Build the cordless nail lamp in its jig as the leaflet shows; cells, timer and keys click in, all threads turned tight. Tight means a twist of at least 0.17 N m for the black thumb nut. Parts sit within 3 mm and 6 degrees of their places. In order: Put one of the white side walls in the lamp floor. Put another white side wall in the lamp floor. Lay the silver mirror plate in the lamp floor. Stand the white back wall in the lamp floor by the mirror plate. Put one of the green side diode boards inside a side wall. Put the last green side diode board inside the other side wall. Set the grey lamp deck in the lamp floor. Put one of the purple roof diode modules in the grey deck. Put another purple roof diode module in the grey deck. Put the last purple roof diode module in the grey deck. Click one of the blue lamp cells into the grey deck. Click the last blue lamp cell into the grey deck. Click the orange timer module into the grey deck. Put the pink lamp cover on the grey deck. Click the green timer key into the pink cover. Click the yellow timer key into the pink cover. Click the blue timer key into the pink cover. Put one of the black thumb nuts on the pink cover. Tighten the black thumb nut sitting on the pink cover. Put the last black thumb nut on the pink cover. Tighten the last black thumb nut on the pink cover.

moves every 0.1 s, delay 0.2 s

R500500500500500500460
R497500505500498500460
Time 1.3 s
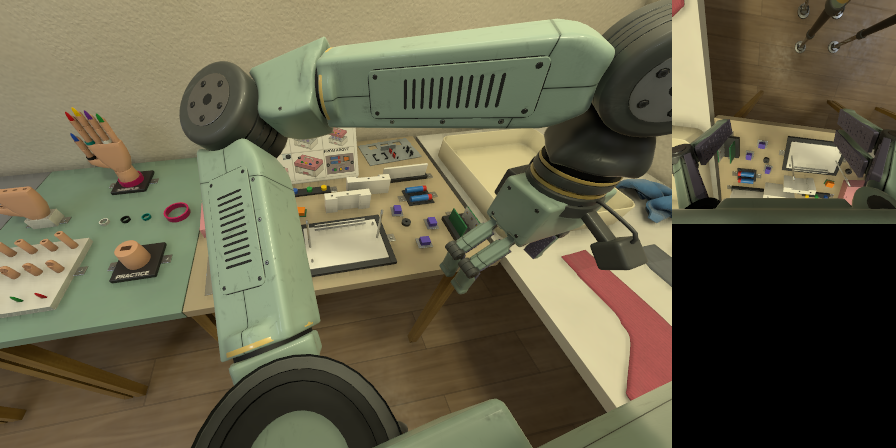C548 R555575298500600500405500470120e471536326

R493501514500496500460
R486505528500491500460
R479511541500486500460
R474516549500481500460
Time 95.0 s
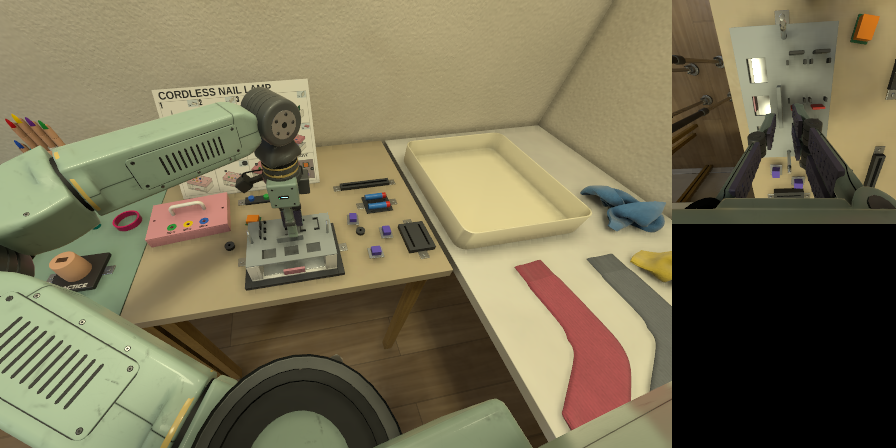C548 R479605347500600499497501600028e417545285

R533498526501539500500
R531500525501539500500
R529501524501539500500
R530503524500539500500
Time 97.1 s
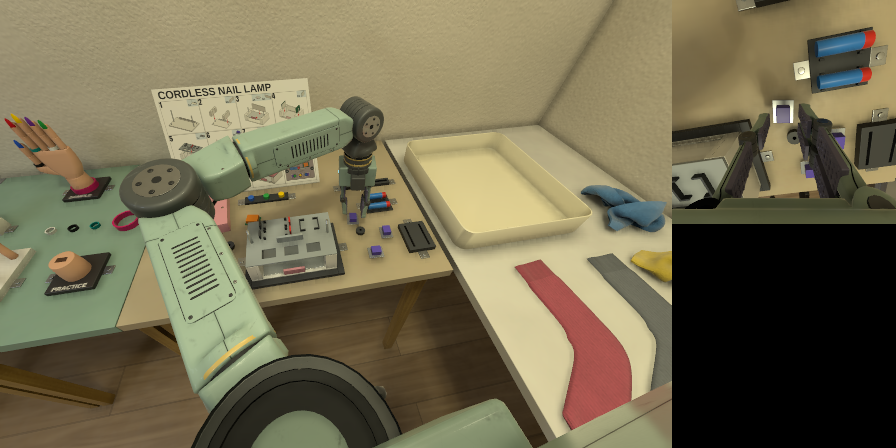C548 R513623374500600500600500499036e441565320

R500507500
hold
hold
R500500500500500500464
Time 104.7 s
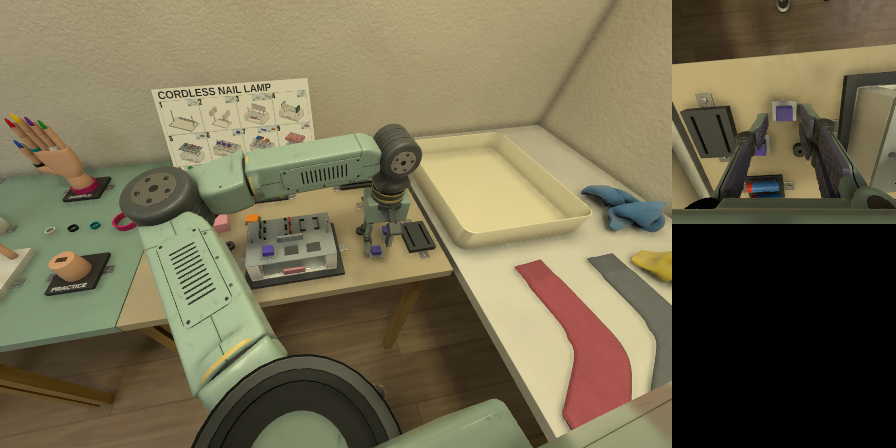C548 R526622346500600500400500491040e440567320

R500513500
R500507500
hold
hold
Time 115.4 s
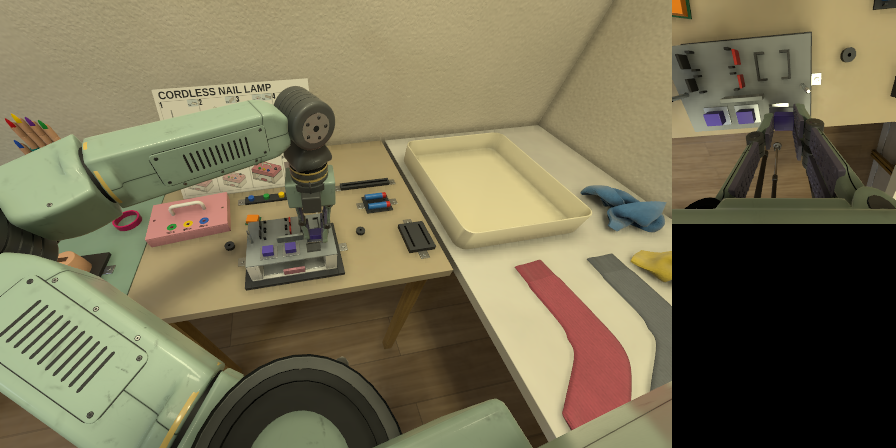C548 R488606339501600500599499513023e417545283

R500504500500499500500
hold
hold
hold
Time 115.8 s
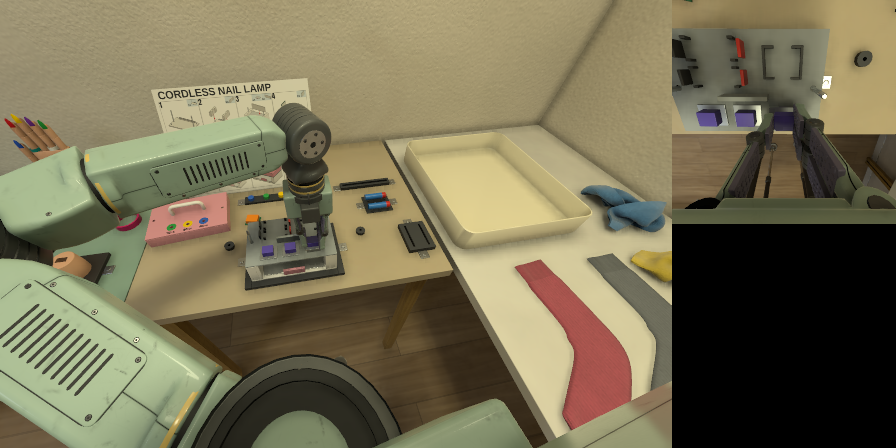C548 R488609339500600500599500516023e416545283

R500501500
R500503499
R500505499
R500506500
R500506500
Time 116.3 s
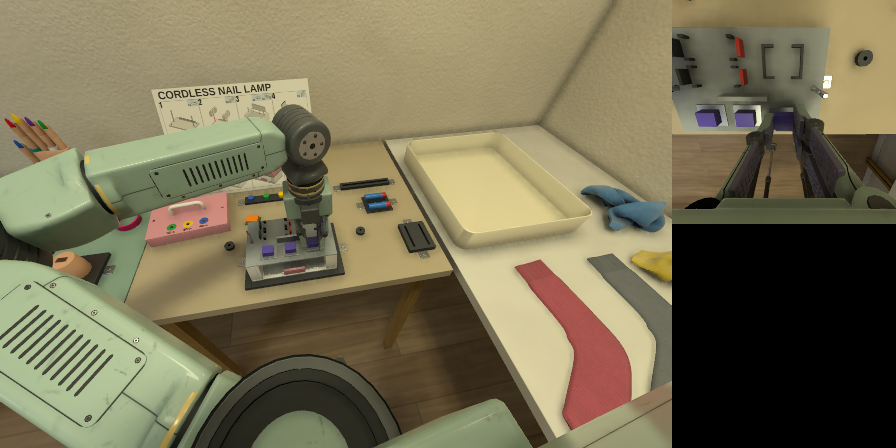C548 R488610338500600500599500516023e416546283

R500505500
hold
hold
R500501500500500500510
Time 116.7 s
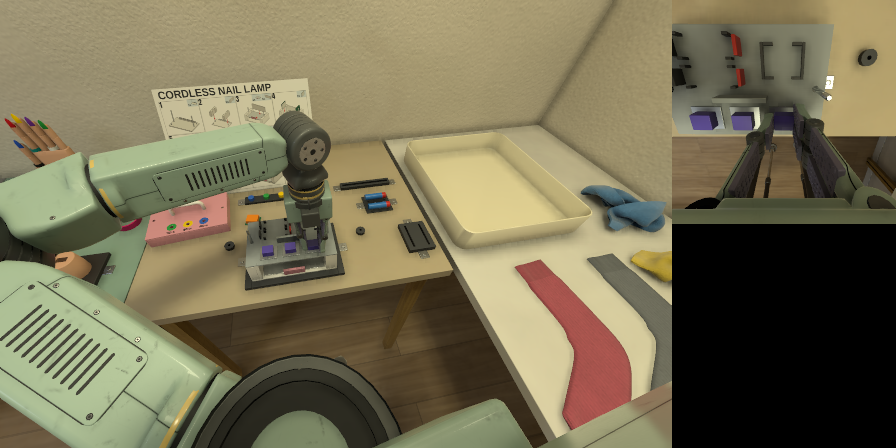C548 R488611338500600500599500516023e416547283

R500501500500500500509
R500500500
hold
hold
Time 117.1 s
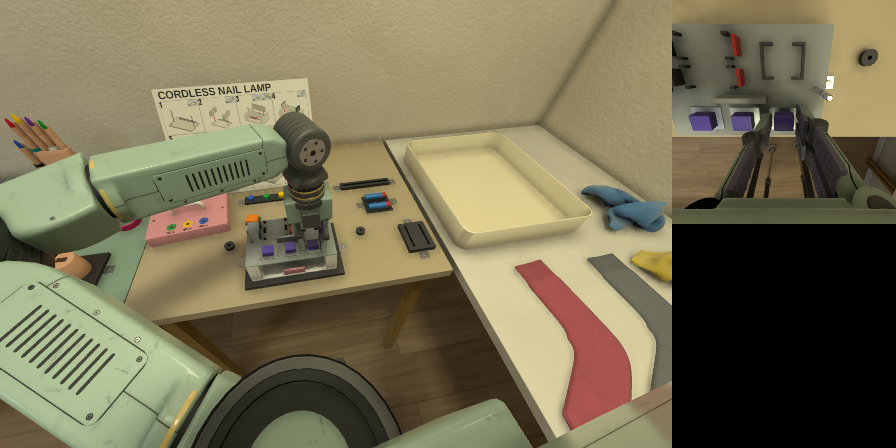C548 R488612338500600500599500516032e416547283

hold
R500490500500499500500
R501480501500496500495
R504466505500489500500e506492505
R510460511499482500500e510494515
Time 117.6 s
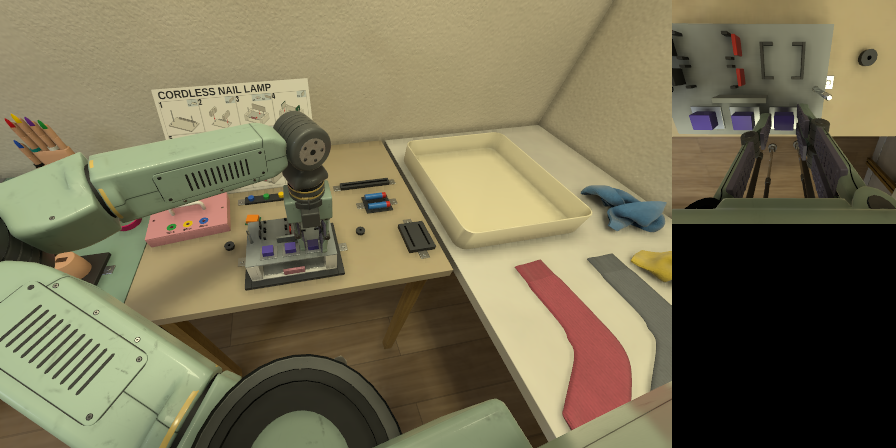C548 R488609338500600500599500517032e417545283

R519468522499476500500e518490527
R528482532500471500500e524496540
R534500539500466501500e530498546
R536513541500463500500e531508547
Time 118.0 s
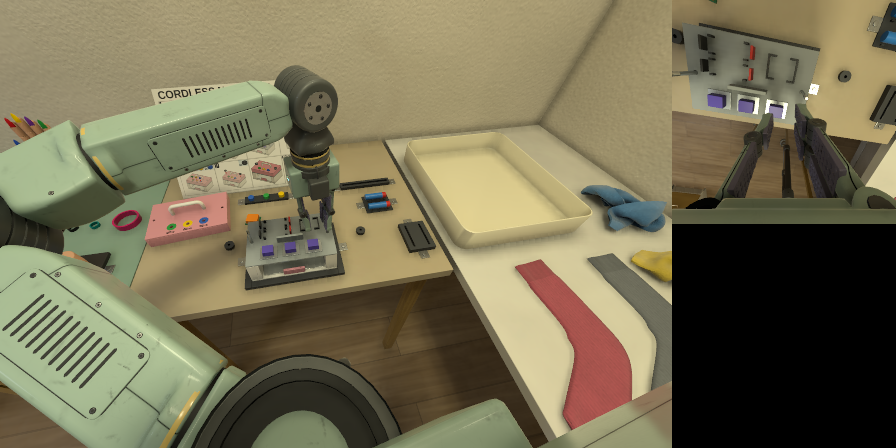C548 R494596345500600500590500543027e423542293

R537521542500461500500e533512546
R535525540501462500500e533513541
R535527540501461500500e536507536
R535527540501462500500
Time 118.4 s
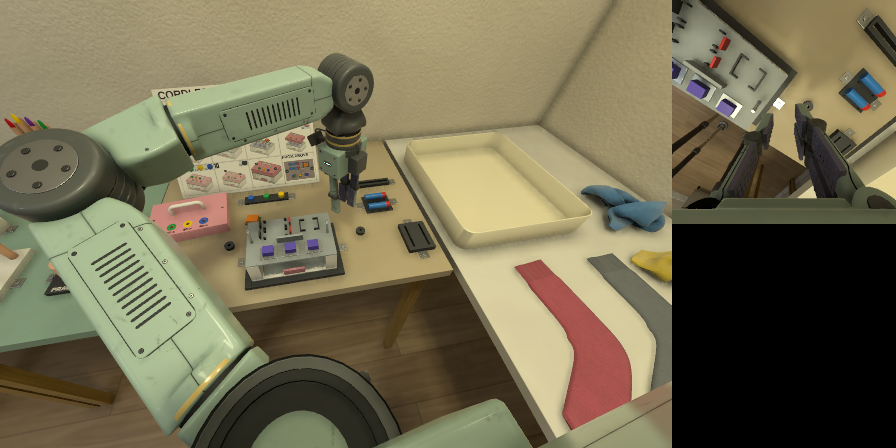C548 R508601361500600499557501582027e437546311

R535528540501464500500
R534528539501467500500
R528525533501474500500
R523522526502481500500
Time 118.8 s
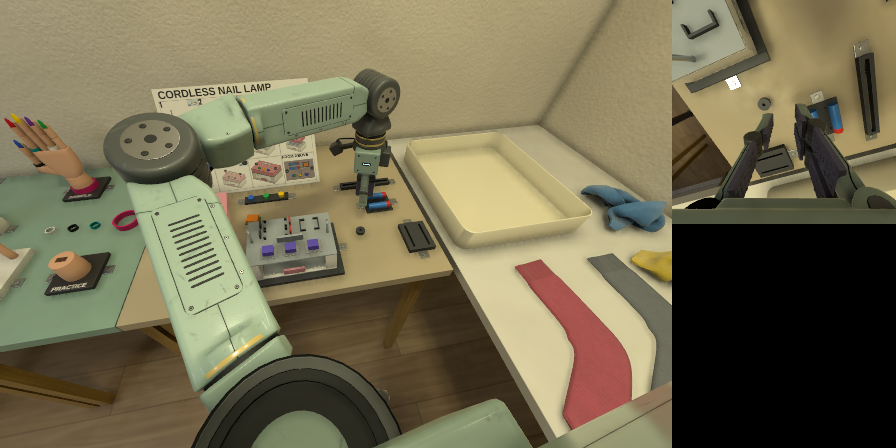C548 R523612377500600499508502600027e453548324

R514517516502489500500
R507514509501494500500
R502508504
hold
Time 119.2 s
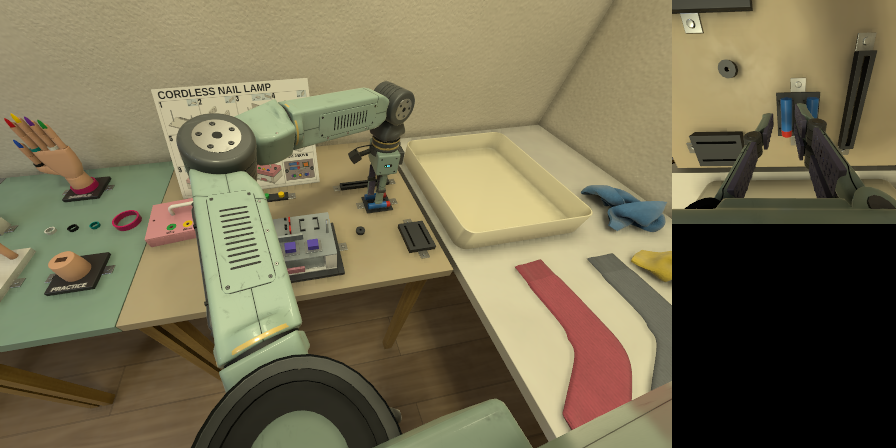C548 R531620386500600499484501599027e462552329

hold
hold
hold
R500507499
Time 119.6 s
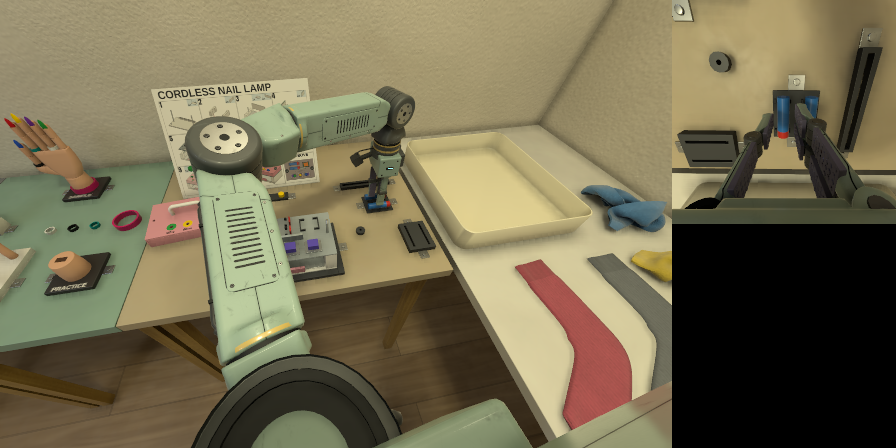C548 R531621386500600500483500599027e462553329

R500514499
R500517499500501499500
R500513500
R500508500
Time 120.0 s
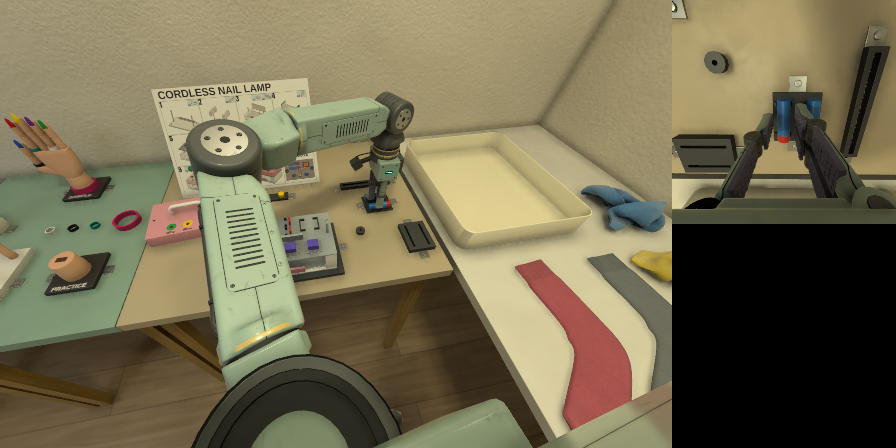C548 R531625386500600500483500599027e462554329

hold
hold
R500499500500500500473
hold
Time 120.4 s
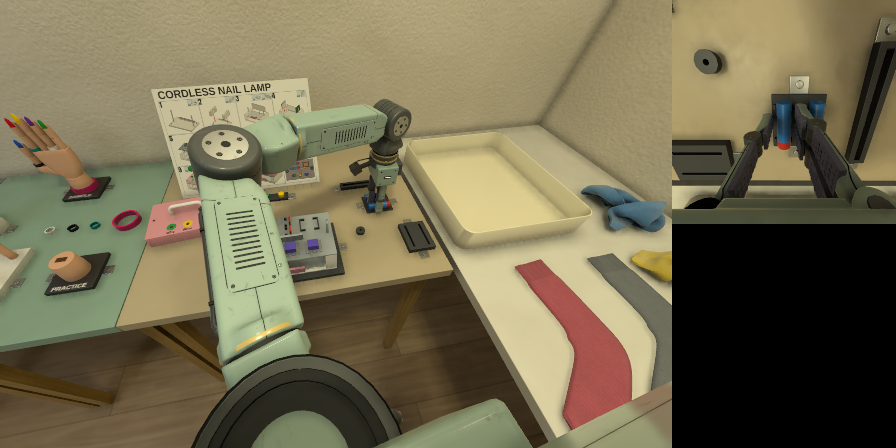C548 R531627386501600500484500599027e461556330

hold
hold
hold
hold
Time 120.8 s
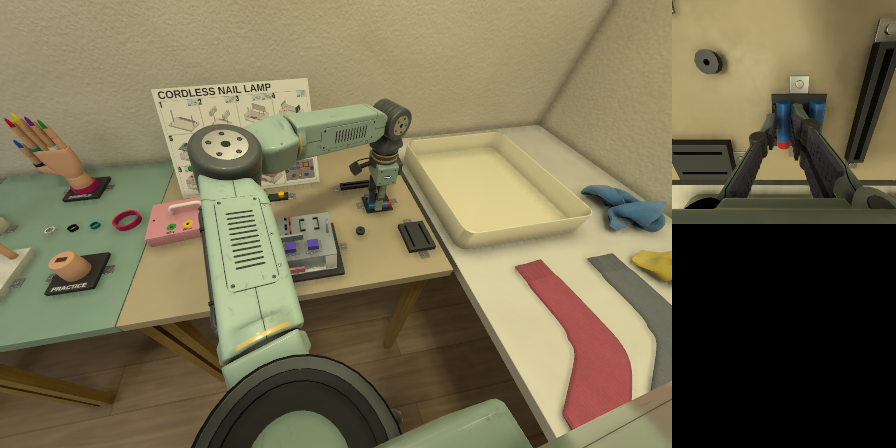C548 R531627386501600500484500599017e461556330

hold
hold
hold
hold
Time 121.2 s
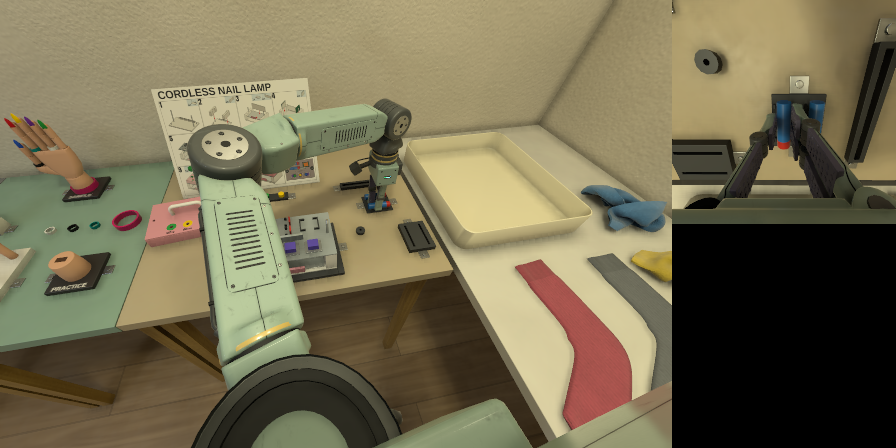C548 R531627386501600500484500599017e461556330

R500490500
R498479499
R490466494
R479460487
R465461480
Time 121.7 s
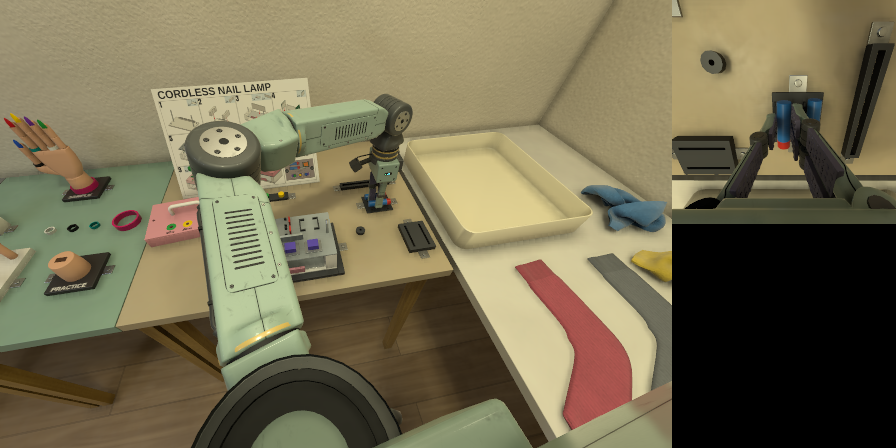C548 R531622386501600500484500599017e460552328

R455469474e459483470
R449481470e455489466
R446489468e454492461
R445494468e457494458
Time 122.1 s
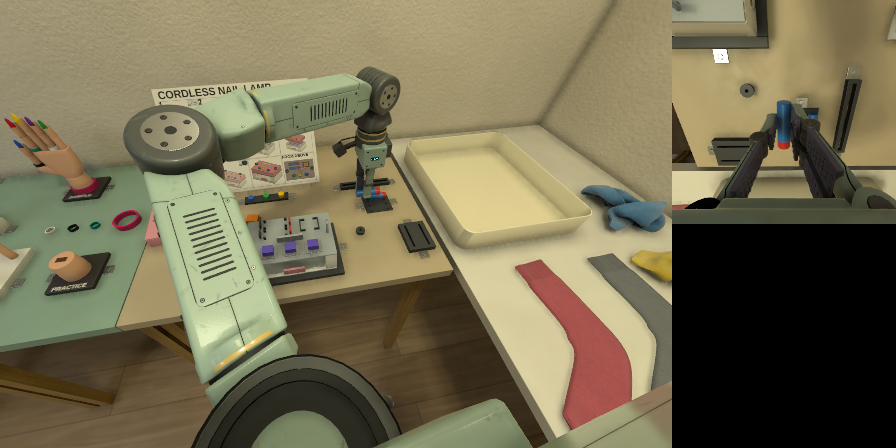C548 R516608377501600501484499599017e444544316

R445495468e460497456
R444496467e462498453
R445497467e465500451
R445498468e468502449
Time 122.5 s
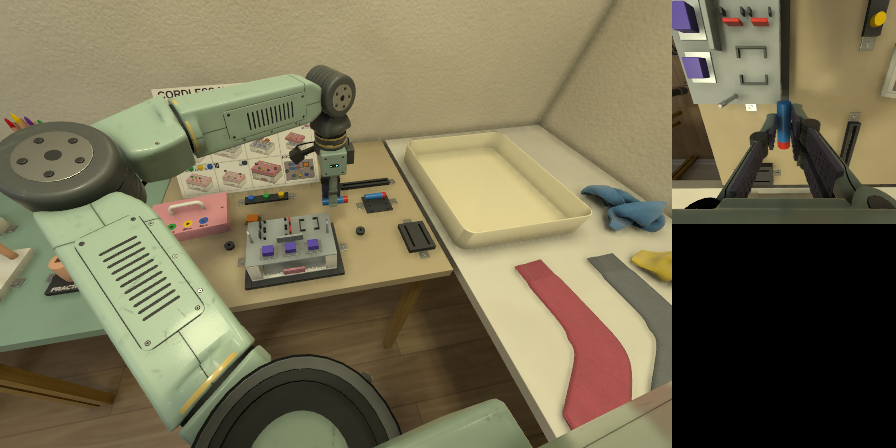C548 R494605365501600501484500599017e427542298

R449498470e474503451
R456499474e480503457
R464501479500500501500e486504466
R477505487
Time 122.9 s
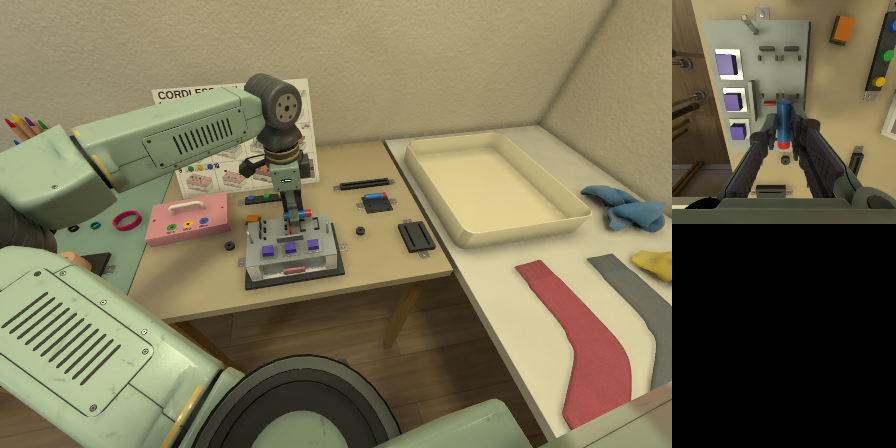C548 R472604352501600500484500599017e415543278

R488507493
R496505498
hold
hold
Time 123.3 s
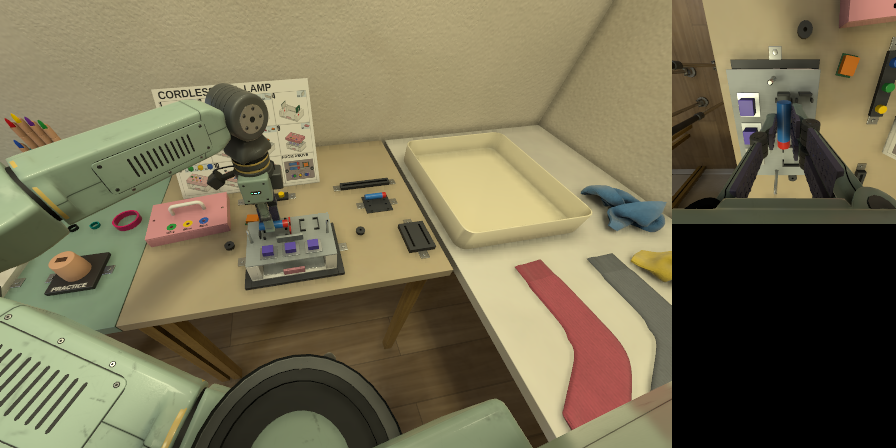C548 R464605348500600501484499599017e413545273

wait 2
R500501500
R501503500
R501506500
R501509500
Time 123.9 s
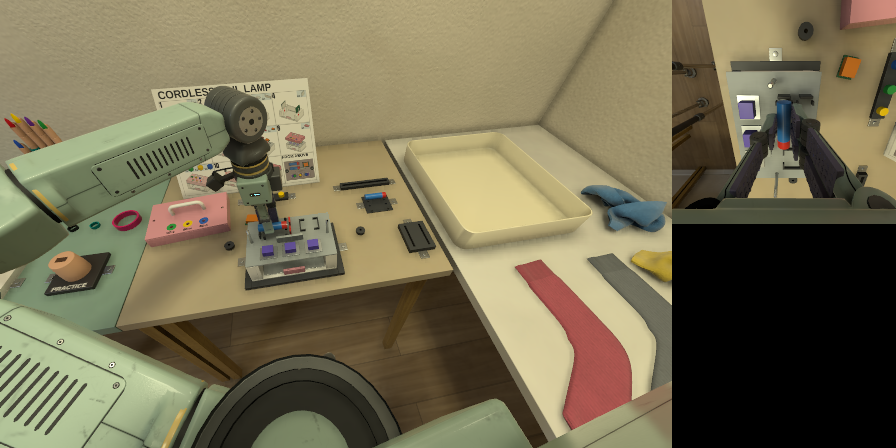C548 R463606348500600500484500599017e413545273

R500509500
R500508500
hold
hold
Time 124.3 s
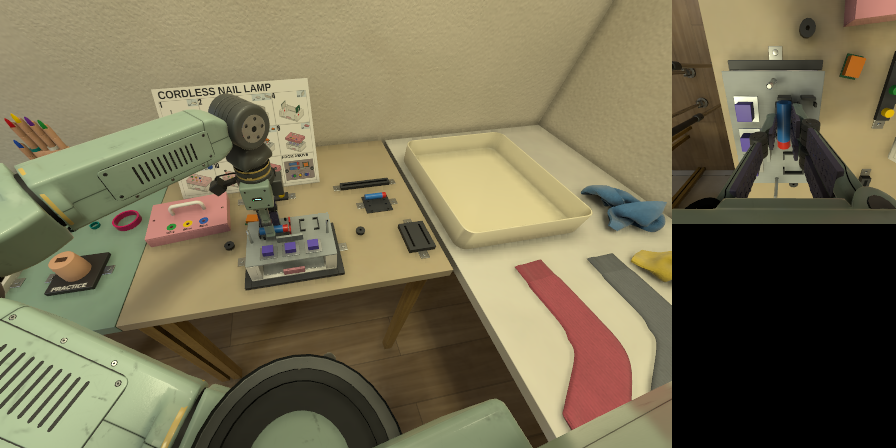C548 R464609348500600500484500599017e412546273

R500502500
hold
R500500500
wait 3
R500500500500500500510
R500500500500500500507
hold
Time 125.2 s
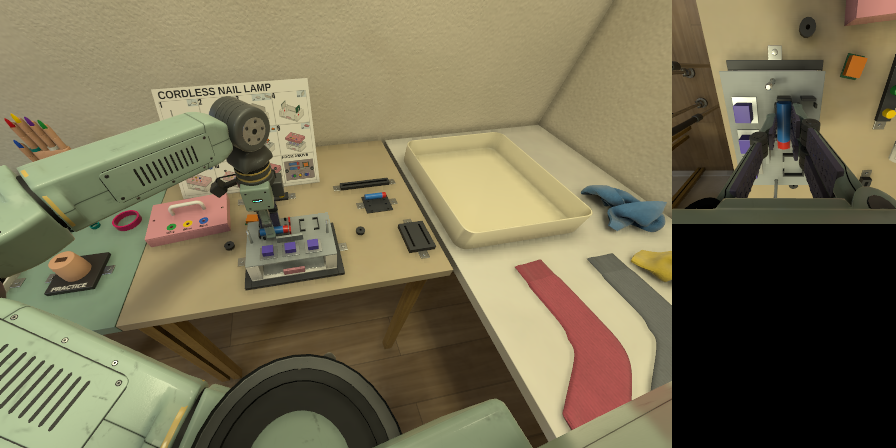C548 R464609348500600500484500599017e412546273

hold
hold
R500495500
R500490501
R501490501
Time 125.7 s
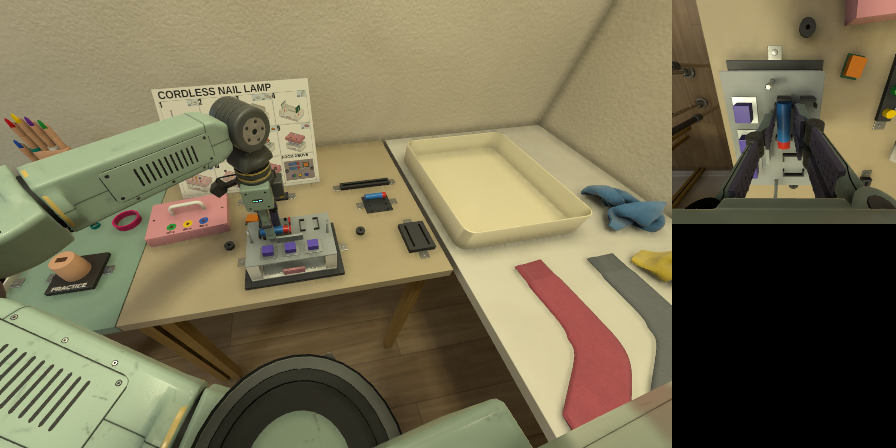C548 R464609348500600500484500599024e412546273

R503496501
R504500501
R502501500
hold
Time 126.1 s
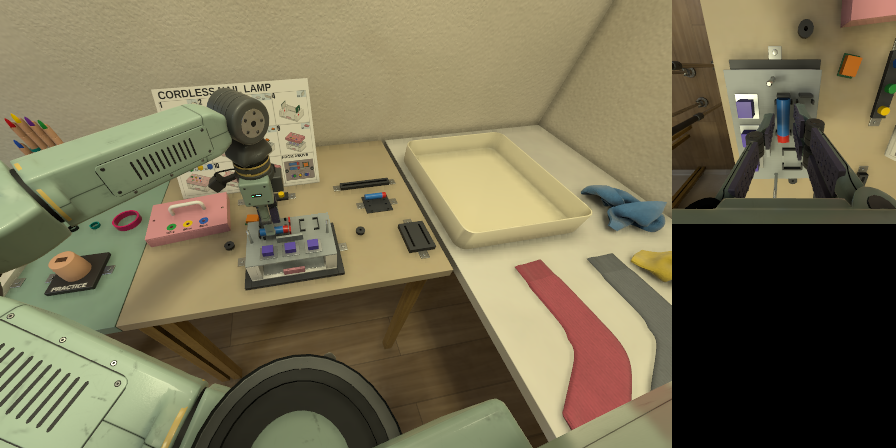C548 R464606348500600500484500599024e413545273

R500500500500500500485
R500500500
hold
hold
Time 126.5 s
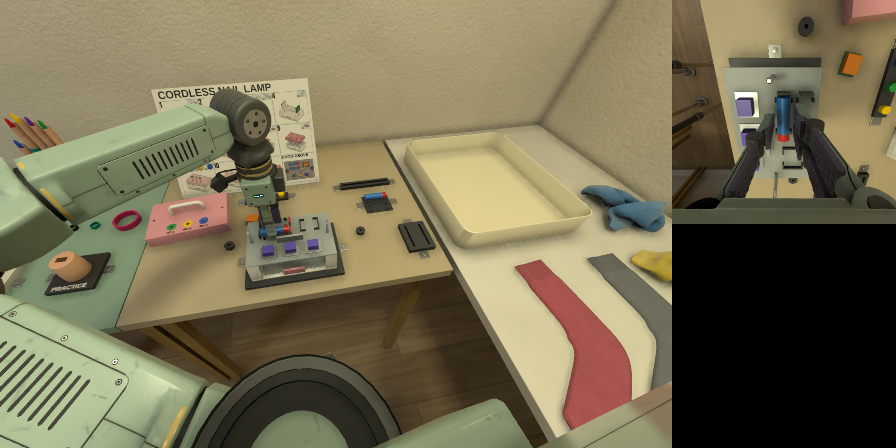C548 R465607348500600500484500599020e413545274

hold
R500504500
R500509500
R500511500
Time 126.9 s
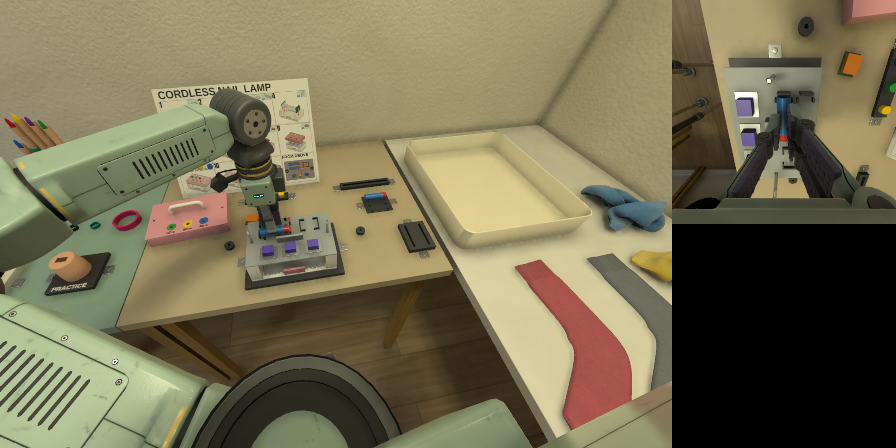C548 R465607348500600500484500599008e413545273

R500511500
R500508500
R500507500
hold
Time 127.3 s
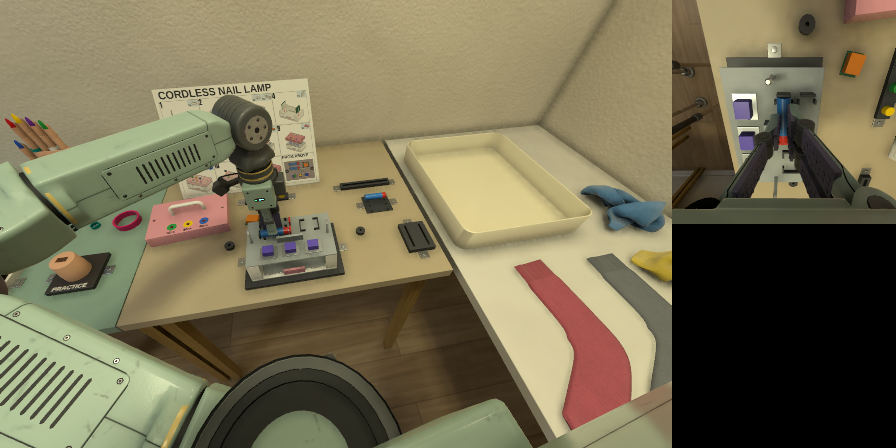C548 R465609348500600501484499599008e413546274

hold
R500499501
R502491502499499500522
R512487509
R523488516500500500500
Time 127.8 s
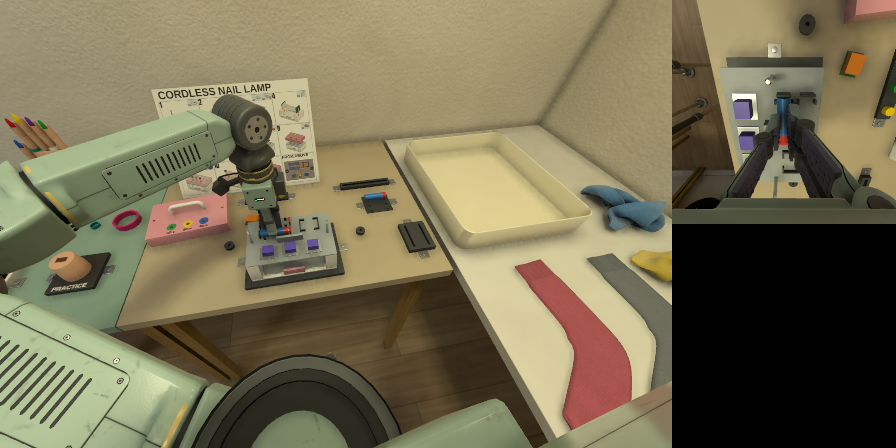C549 R465608348500600500484500599008e413545274

R537495527
R546502535e524500551
R551507538
R553509539
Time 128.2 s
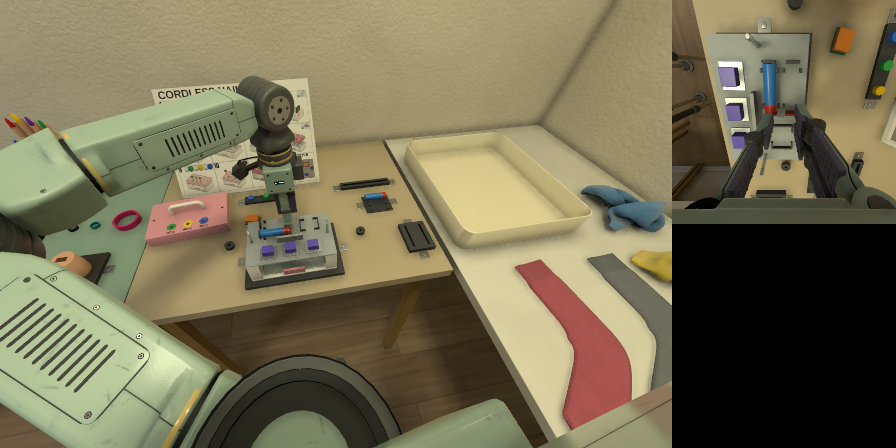C548 R478605358500600500484500599030e420543289

R553510539
R553510540
R553511540
R552511539
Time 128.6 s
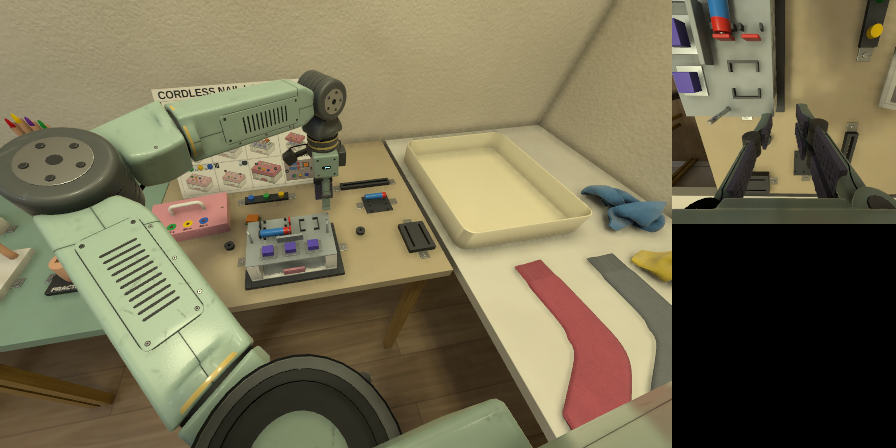C548 R500609374500600499484501599030e436544310

R553513539
R550514537
R544516532
R534517526
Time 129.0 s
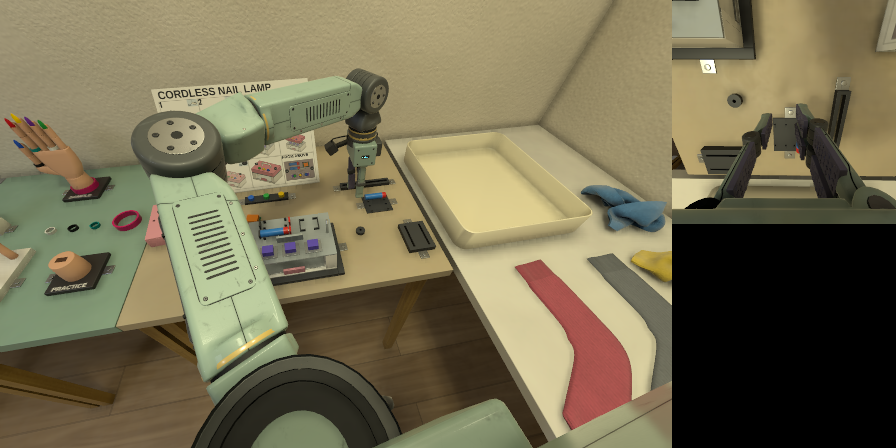C548 R522614389500600499484501599030e457549326

R521517517
R510515509
hold
R500503501
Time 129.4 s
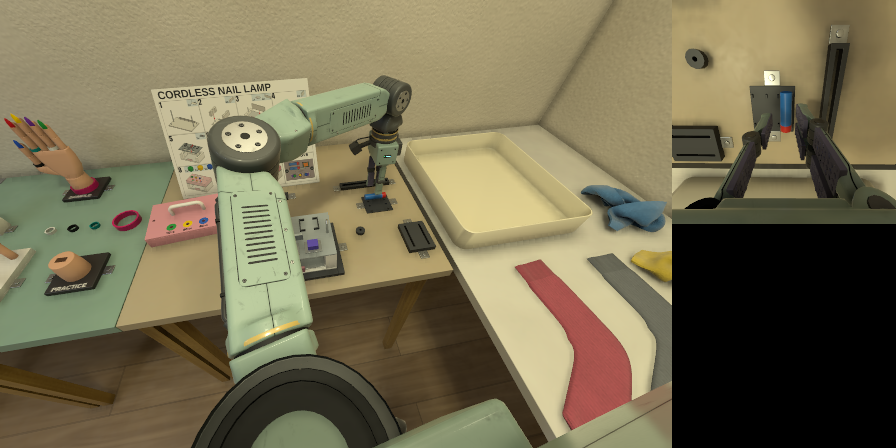C548 R532620396500600499484501599030e469554332

hold
hold
R499500500500499500500
hold
hold
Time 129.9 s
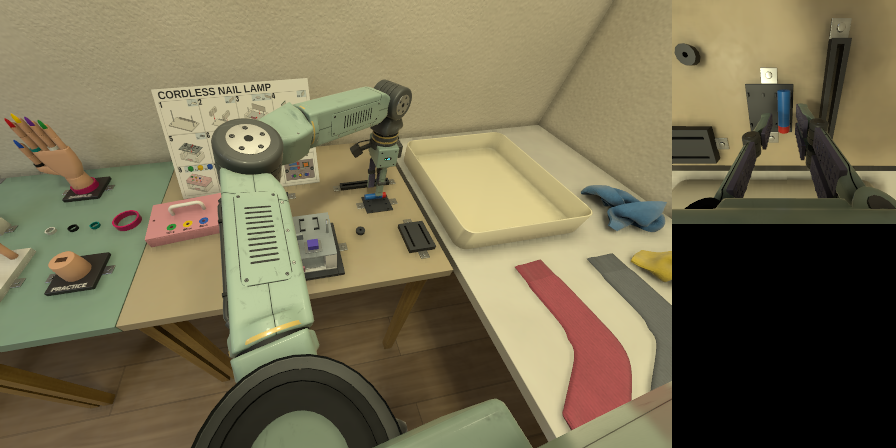C548 R532621396500600500483500599030e469555332

hold
R500508500
R499515500
R499517500
R499512500
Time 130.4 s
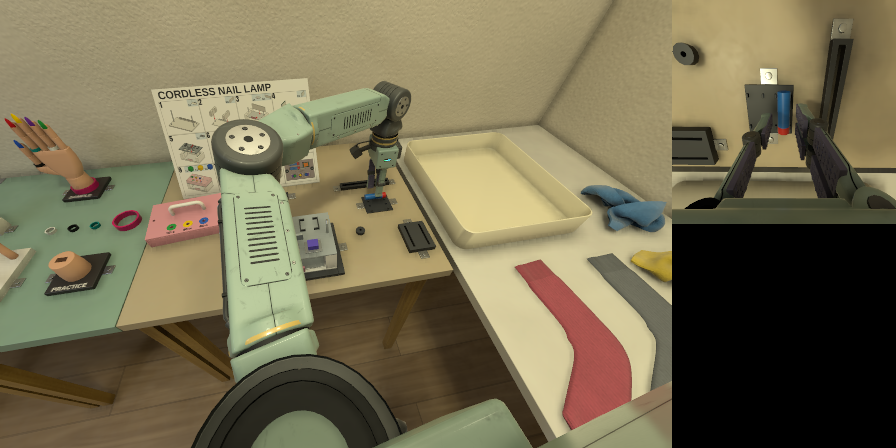C548 R532624396500600500483500599030e468556332

R500507500e499506501
Re498505500
hold
R500499500
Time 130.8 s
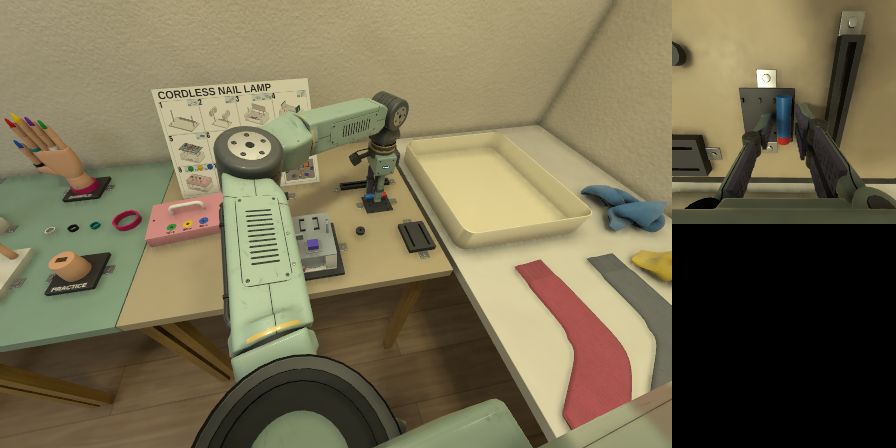C548 R532628396500600500483500599030e468559333

hold
R500500500500500500470
R500500500
hold
hold
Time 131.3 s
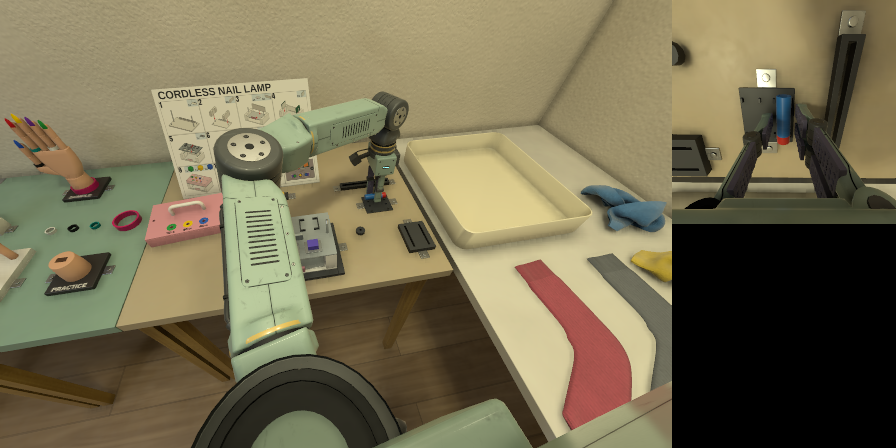C548 R532627396500600500483500599022e468559333

hold
hold
hold
hold
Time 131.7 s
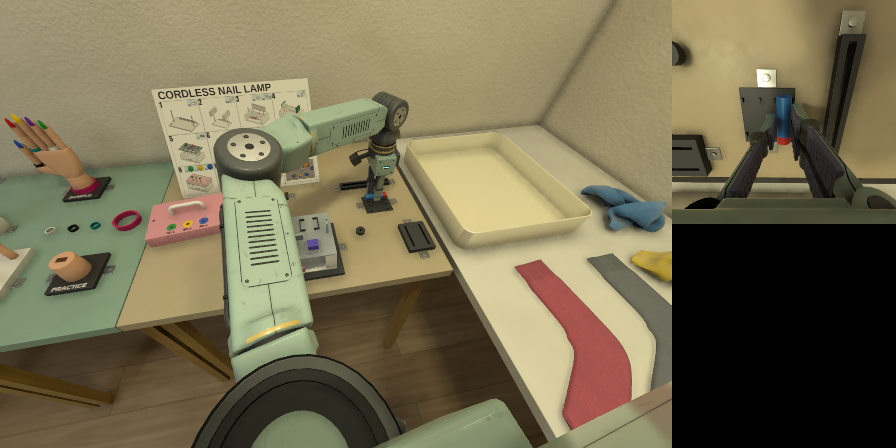C548 R532627396500600500483500599017e468559333

hold
hold
R499490500
R498479499
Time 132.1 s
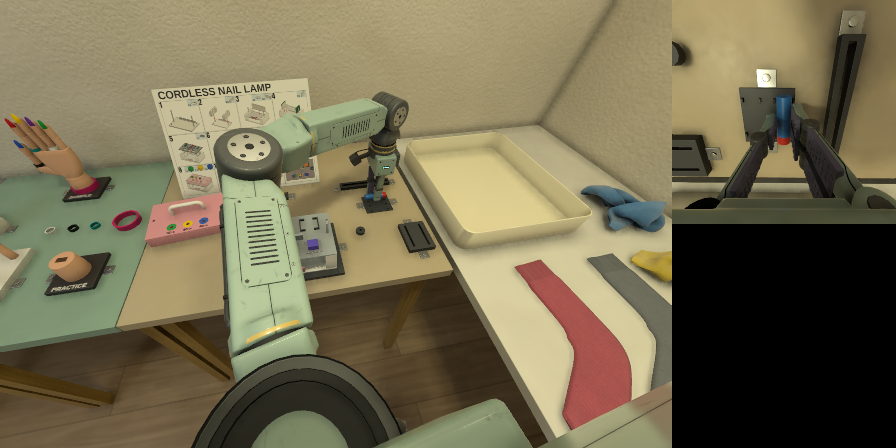C548 R532627396500600500483500599017e468559333

R490465494499500499500
R480459487497500499500
R466461479496500499500
R457471473495501499500
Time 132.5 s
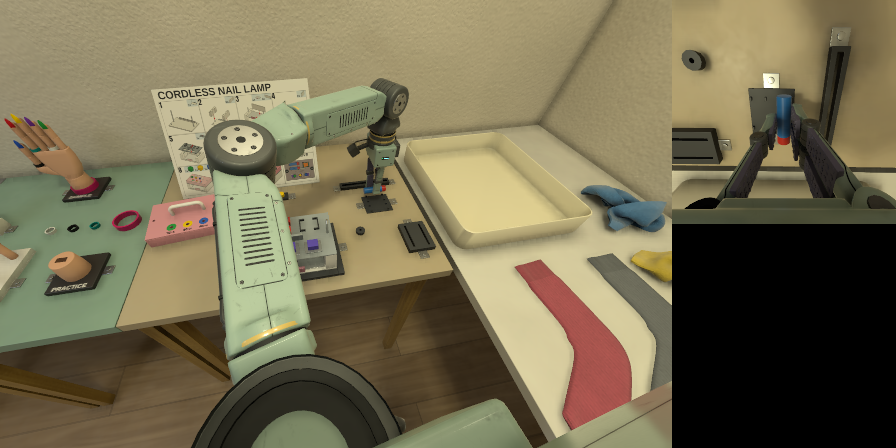C548 R527615394501600499483501598017e464552330

R449481469494501499500
R445488467494500500500
R445493466494500500500
R446495466494500499500
